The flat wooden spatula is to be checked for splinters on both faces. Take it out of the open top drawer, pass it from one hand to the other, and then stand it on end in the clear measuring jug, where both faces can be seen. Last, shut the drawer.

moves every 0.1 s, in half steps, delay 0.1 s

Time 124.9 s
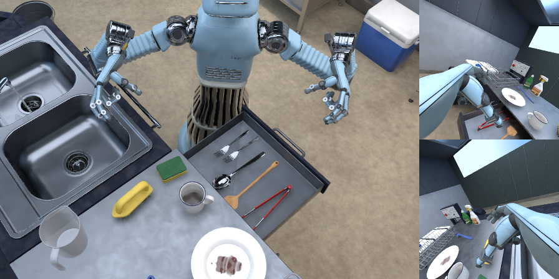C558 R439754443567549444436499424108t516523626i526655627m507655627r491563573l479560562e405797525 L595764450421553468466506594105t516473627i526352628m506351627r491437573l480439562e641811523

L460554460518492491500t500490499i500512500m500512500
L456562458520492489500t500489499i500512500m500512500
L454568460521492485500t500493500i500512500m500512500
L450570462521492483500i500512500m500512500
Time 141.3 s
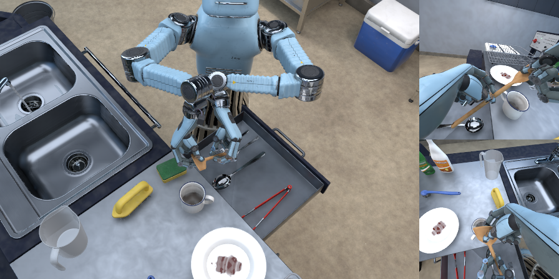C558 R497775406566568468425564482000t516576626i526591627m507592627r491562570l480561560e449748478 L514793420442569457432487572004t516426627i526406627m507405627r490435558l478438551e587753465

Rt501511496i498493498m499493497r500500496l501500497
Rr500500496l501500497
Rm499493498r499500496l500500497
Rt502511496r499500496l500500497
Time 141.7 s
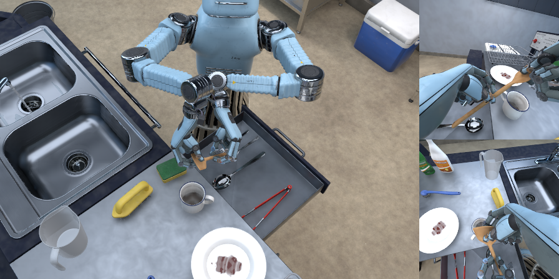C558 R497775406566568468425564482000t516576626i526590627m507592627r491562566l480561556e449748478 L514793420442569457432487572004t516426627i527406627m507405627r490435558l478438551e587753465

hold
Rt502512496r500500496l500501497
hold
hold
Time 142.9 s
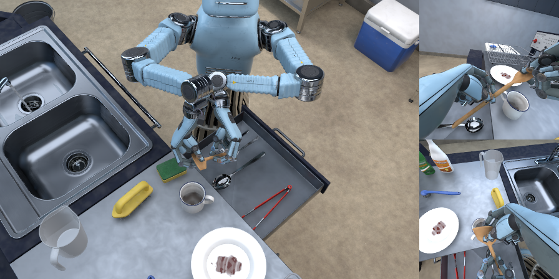C558 R497775406566568468425564482000t516576627i526590627m507592627r491563558l478563551e449748478 L514793420442569457432487572004t516426627i527406627m507405627r490435558l478438551e587753465

Lt501489496i497507498m499508497
Lt501495499i499503499m500503499
Lt500501500i500499500m500499500
Lt500504500i501497500m500497500
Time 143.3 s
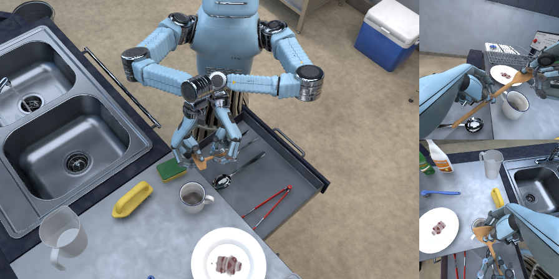C558 R497775406566568468425564482000t516576626i526590627m507592627r490564558l478563551e449748478 L514793420442569457432487572005t516427627i526406627m507405627r490435558l478438551e587753465

Rt503511496 Lt500504501i500495500m500495500
Lt500514500i500482500m500483500r500501505l501501504
Lt500511500i500481500m500483500
Lt500506499i499486500r500501509l502501508
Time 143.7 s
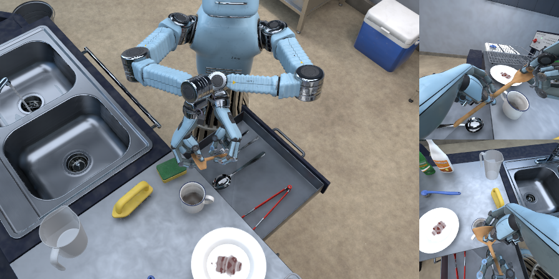C558 R497775406566568468425564482000t517576627i526590627m507592627r490564558l478563551e449748478 L514793420442569457432487572024t516435628i527394628m507394628r490436560l478438553e587753465

Lr501500507l500500505
Lt500496501r501499505l500500504
Lt501496499r501500503l500500502
Lt501497498r499500503l501500502
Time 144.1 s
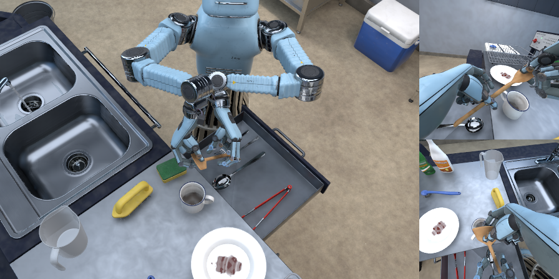C558 R497775406566568468425564482000t517576627i526590627m507592627r490564558l478563551e449748478 L514793420442569457432487572036t516438629i526385628m507386627r491436568l478439559e587753465

Ll501500502
Lr499500502l501500502
hold
Ll501500501
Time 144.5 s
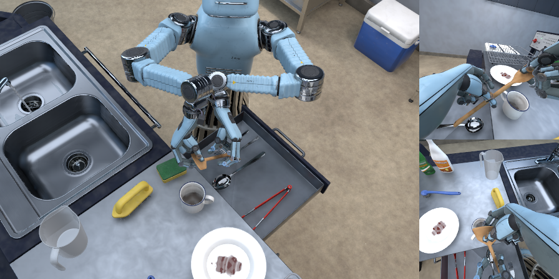C558 R497775406566568468425564482000t517576627i526590627m507592627r490564558l478563551e449748478 L514793420442569457432487572035t516437627i526385628m507386627r490437571l479439562e587753465

Ll501500501
hold
hold
hold
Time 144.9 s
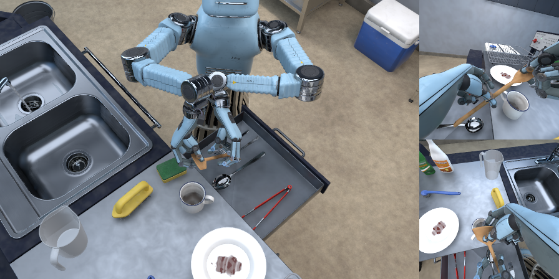C558 R497775406566568468425564482000t517576627i526590627m507592627r490564558l478563551e449748478 L514793420442569457432487572035t516437627i526385628m507386627r490437572l479439562e587753465

L502498502
L512486510
L527470519
L541474516494504498500
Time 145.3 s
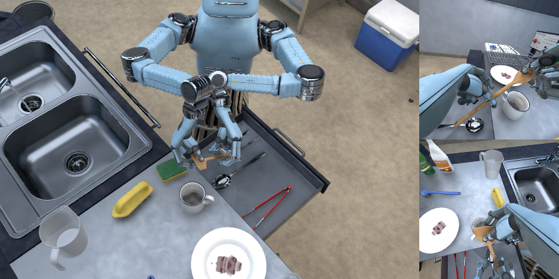C558 R497775406566568468425564482000t517576627i526590627m507592627r490564558l478563551e449748478 L515791421442569457432487572035t516437627i526385628m507386627r490437572l479439562e590751466

R500498502 L548490510486508495500
R490482496498498498500 L550516496480512493500
R474460493494496498500 L545538484476514491500e559524514
R458440490492496498500e490488508 L541550480474516489500e555536514
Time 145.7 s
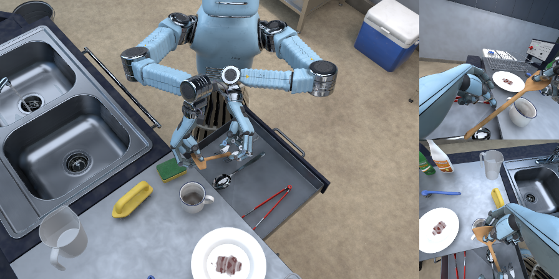C558 R496773405567567468426564480000t517576627i526590627m507592627r490564558l478563551e448746480 L526791422441566453437499578035t516437627i526385628m507386627r490437572l479439562e602754470

R447426486488494496500e485474519 L539550484472518489500e559558518
R441422482486494499500 L542548490472518489500e565578521
R437418482484496501500 L542542500472516489500e563580528
R433424481482496503500t503512496m499493497 L544540510472516489500e562570538
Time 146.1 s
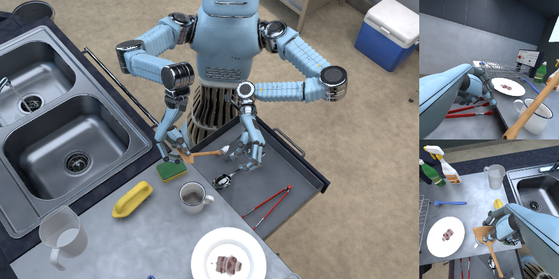C558 R484756401569563465428563471000t517576627i526590627m507592627r490564558l478563551e445740484 L535802419441561448449522583035t516437627i526385628m507386627r490437572l479439563e616768475

R429430477480496505500 L545538516472516489500e560552544
R425432475478498509500 L543532526471516487500
R423436473476500513500 L543530534471514487500
R421444471475502515500 L544528542471514487500
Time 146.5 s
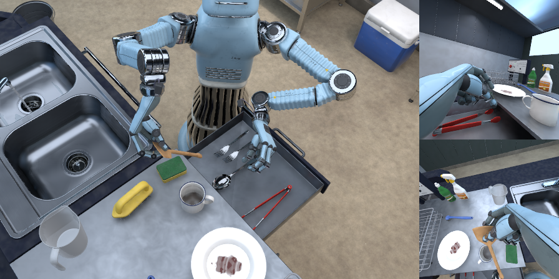C558 R467740395567560458426555460000t517576627i526590628m508592627r490564558l478563551e443736488 L545809423440555442463545581035t516437627i526385628m507386627r490437572l479439563e628777485

R417450469475502519500 L544526552473516485500
R415458467475502523500 L544524562473516485500e544506554
R414464463473504525500 L545522570473516485500e536502553
R412470461473504525500 L541520578473516483500
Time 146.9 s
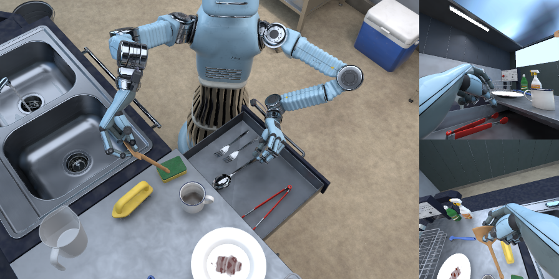C558 R449730387558561446419535452000t517576627i526590628m508592627r490565558l478563551e440735490 L554815436440550438479565573035t516437627i526385628m507386627r490437572l479439563e638779498

R412476463475504527500 L541520586475514483500
R412480463477504529500 L540520591477514485500
R414482463477504529500 L536520591479514485500
R416486463477504529500 L532522591481514483500e518494539
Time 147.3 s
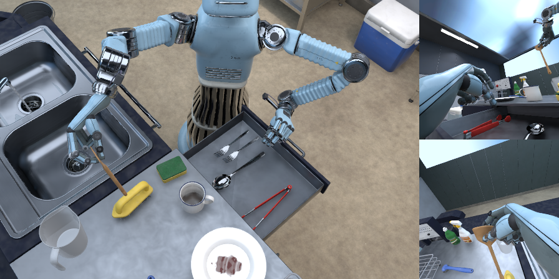C558 R428724378544561434414508450000t517576627i526590628m508592627r490565558l478563551e437738490 L563819456440547436496579562035t516437627i526385628m507386627r490437572l479439563e644779511

R420490463479504527500 L528526593483514483500e513498534
R437492468483504523500 L524532591485512483500e511506528
R455496478487504519500 L522538589487512482500e507516524
R476498489490502510500 L515546585489512482500e507520516
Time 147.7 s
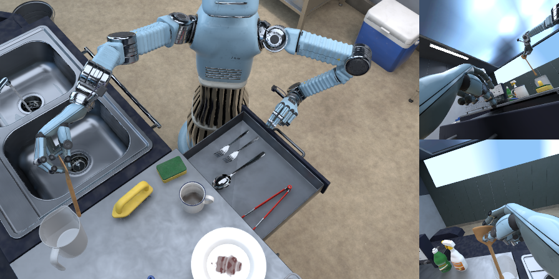C558 R412722370532559425414486452000t517576627i526590628m508592627r490565558l478563551e438740488 L569825477441548435513585551035t516437627i526385628m507386627r490437572l479439563e647780517

R492500494 L511554580491512482500e502532512
L505564568495510482500e500542512
L500572554497510482500e498546510
L495564536499508486500
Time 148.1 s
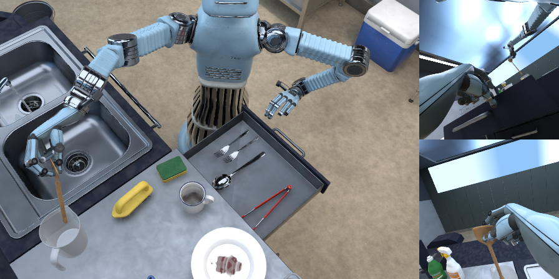C558 R410722369530557424414482453000t517576627i526590628m508592627r490565558l478563551e438741487 L570838494443553437529584545035t516437627i526385628m507386627r490437572l479439563e647789520

L495550520502506490500
Rt504511496m498492497 L496528510
hold
L500502500500500498500
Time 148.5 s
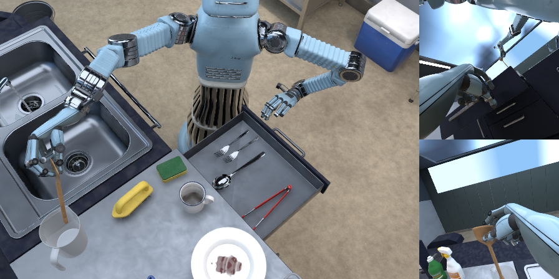C558 R410722369530557424414482453000t517576627i527590628m507591627r490565558l478563551e438741487 L569847498444556440535582544035t516437627i526385628m507386627r490437572l479439563e646794520

hold
hold
hold
hold
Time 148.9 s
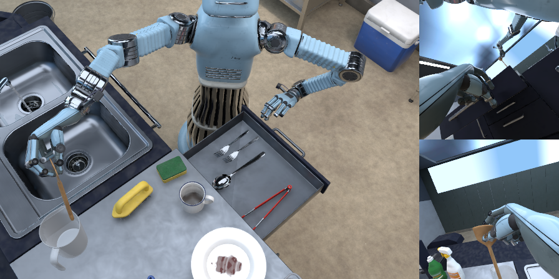C558 R410722369530557424414482453000t518576627i527591628m507591627r490565558l478563551e438741487 L569848498444557439536582544035t516437627i526385628m507386627r490437572l479439563e646794520

hold
hold
hold
hold
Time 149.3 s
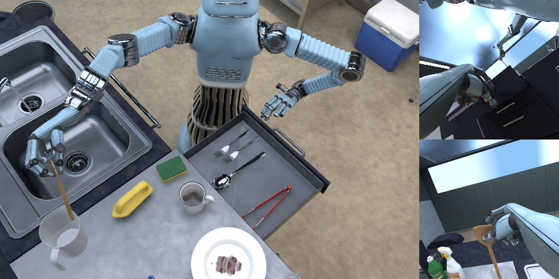C558 R410722369530557424414482453000t518576627i527591628m507591627r490565558l478563551e438741487 L569847498444557440536582544035t516437627i526385628m507386627r490437572l479439563e646794520

hold
hold
hold
hold
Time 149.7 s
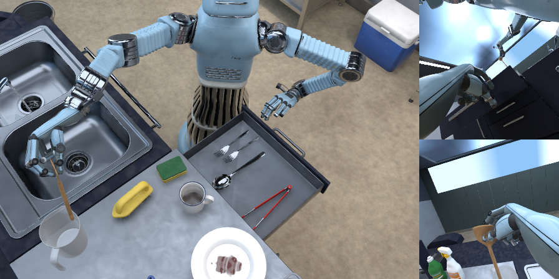C558 R410722369530557424414482453000t518576627i527591628m507591627r490565558l478563551e438741487 L569847498444557440536582544035t516437627i526385628m507386627r490437572l479439563e646794520

hold
hold
hold
hold
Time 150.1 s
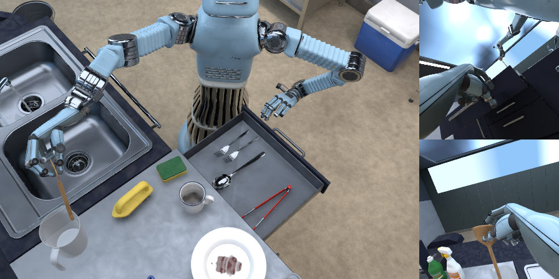C558 R410722369530557424414482453000t518576627i527591628m507591627r490565558l478563551e438741487 L569847498444557440536582544035t516437627i526385628m507386627r490437572l479439563e646794520

Rt502511495m499494497
hold
hold
hold
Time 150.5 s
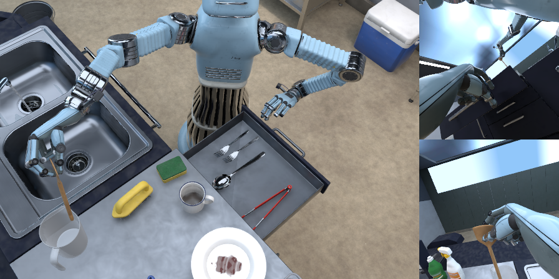C558 R410722369530557424414482453000t518576627i527591628m507590627r490565558l478563551e438741487 L569847498444557440536582544035t516437627i526385628m507386627r490437572l479439563e646794520

hold
hold
hold
hold
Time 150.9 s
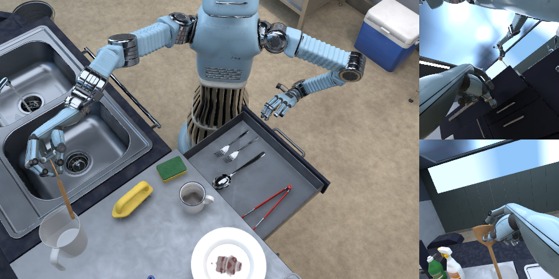C558 R410722369530557424414482453000t518576626i527591628m507590627r490565558l478563551e438741487 L569847498444557440536582544035t516437627i526385628m507386627r490437572l479439563e646794520

hold
hold
hold
R500500500496500506500
